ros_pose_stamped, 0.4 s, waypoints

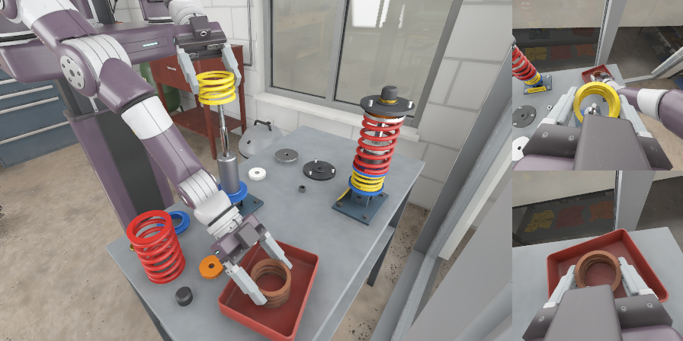R 666 -72 37, 78 5 -62, 6 -100 0, 74. L 440 38 344, 73 -29 -62, -37 -93 -1, 74. Base. Camera 838 -279 479, -57 59 -57, 74 67 -4
right_pose: {position: {x: 0.6655, y: -0.0717, z: 0.0372}, orientation: {x: -0.900, y: -0.029, z: -0.435, w: 0.012}}
right_gripper: {position: 0.0738}
left_pose: {position: {x: 0.4404, y: 0.0376, z: 0.3441}, orientation: {x: 0.883, y: -0.172, z: 0.430, w: 0.081}}
left_gripper: {position: 0.0741}
base: {forward: 0.0000, left: 0.0000, turn_left: 0.000}

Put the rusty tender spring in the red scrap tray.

right_pose: {position: {x: 0.6644, y: -0.0720, z: 0.0341}, orientation: {x: -0.900, y: -0.029, z: -0.435, w: 0.012}}
right_gripper: {position: 0.0888}
left_pose: {position: {x: 0.4465, y: 0.0373, z: 0.3267}, orientation: {x: 0.883, y: -0.169, z: 0.430, w: 0.080}}
left_gripper: {position: 0.0641}
base: {forward: 0.0001, left: 0.0001, turn_left: 0.000}
